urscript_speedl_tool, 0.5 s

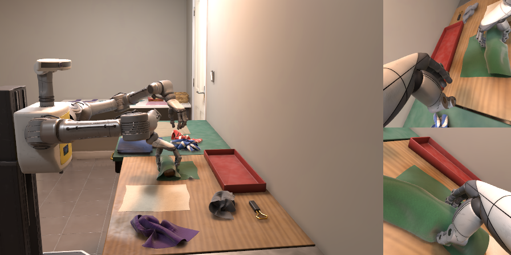R -108 535 1622, 8 100 1, 99 -8 13, 56, tips 12 9 134, 26 82 135, 7 82 135, -11 83 132. L -82 397 1893, 0 100 0, -73 0 68, 31, tips 15 -27 134, 25 -74 135, 7 -74 135, -11 -74 131. Base. Camera 571, 0 21 98, 100 -1 0

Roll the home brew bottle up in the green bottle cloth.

speedl(in_tool([-0.001, -0.004, -0.017, 0.06, 0.01, 0.00]), a=5) # right
rq_move(153) # right
set_thumb([0.000, 0.000, 0.000]) # right
set_index([0.000, 0.000, 0.000]) # right
set_middle([0.000, 0.000, 0.000]) # right
set_ring([0.000, 0.000, 0.000]) # right
speedl(in_tool([0.000, 0.000, 0.000, 0.00, 0.00, 0.00]), a=5) # left
rq_move(179) # left
set_thumb([0.000, 0.000, 0.000]) # left
set_index([0.000, 0.000, 0.000]) # left
set_middle([0.000, 0.000, 0.000]) # left
set_ring([0.000, 0.000, 0.000]) # left
set_base([0.000, 0.000, 0.000])
